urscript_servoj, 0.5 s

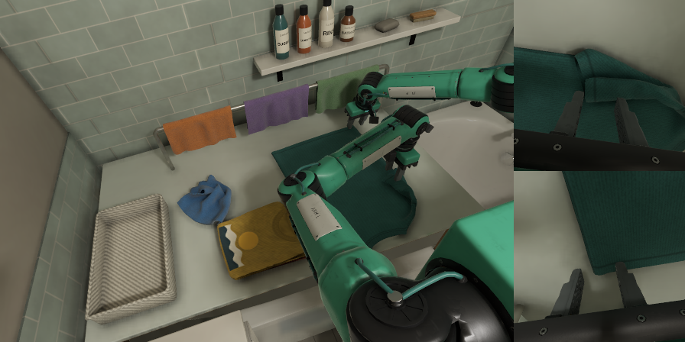R joints 82 15 -105 50 -96 59 -141, 819 -153 39, 27 0 -96, -1 100 0, 40. L joints 63 -1 -79 79 62 -95 166, 539 -131 55, -1 0 -100, -100 0 1, 39. Torso joints 696. Base. Camera 32 381 820, 66 -10 -74, -28 -95 -13
servoj([1.4271, 0.2668, -1.8278, 0.8668, -1.6695, 1.0302, -2.4682]) # right
rq_move(162) # right
servoj([1.1052, -0.0138, -1.3721, 1.3838, 1.0780, -1.6636, 2.8938]) # left
rq_move(165) # left
set_torso([0.696])
set_base([0.000, 0.000, 0.0000])

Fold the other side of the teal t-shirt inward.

servoj([1.4043, 0.2279, -1.8201, 0.7898, -1.6592, 1.0207, -2.5069]) # right
servoj([1.0837, -0.0395, -1.3865, 1.3159, 1.0529, -1.6238, 2.8617]) # left
set_base([0.000, 0.000, 0.0004])
